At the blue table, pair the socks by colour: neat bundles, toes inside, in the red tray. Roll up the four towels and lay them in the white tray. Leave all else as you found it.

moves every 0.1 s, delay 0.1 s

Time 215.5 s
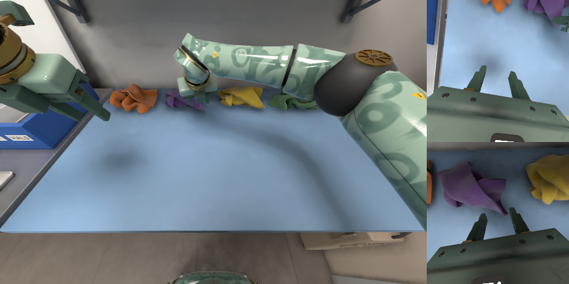C550 R490585365493587548597494525050e557534303 L438556310500594535600500500050e375523261 E500550

R503511501498491503500
R499517507
R495521509
R496519509
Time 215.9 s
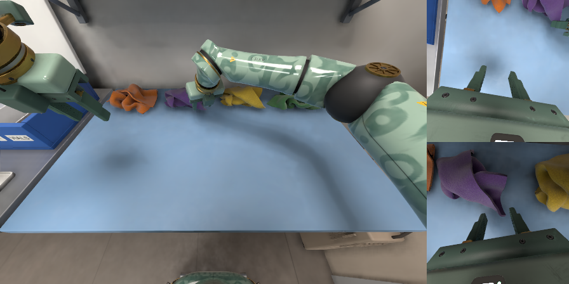C550 R492589365482588544593500538050e562538304 L437555310500594535600500500050e375523261 E500550

R498511505
R499503501
hold
hold
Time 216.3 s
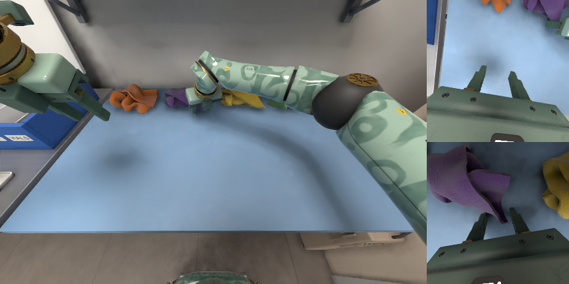C550 R490595368483588544593500538050e559542304 L438555310500594535600500500050e375523261 E500550

R501499500500500500486
hold
hold
hold
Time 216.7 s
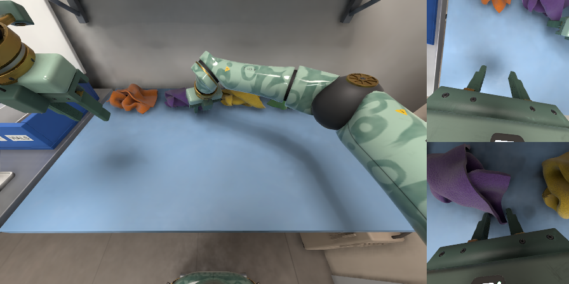C550 R490595368483588544593500538036e560542304 L438556310500594535600500500050e375523261 E500550

R500500499500500500490
hold
R500499500500500500497
R500499500
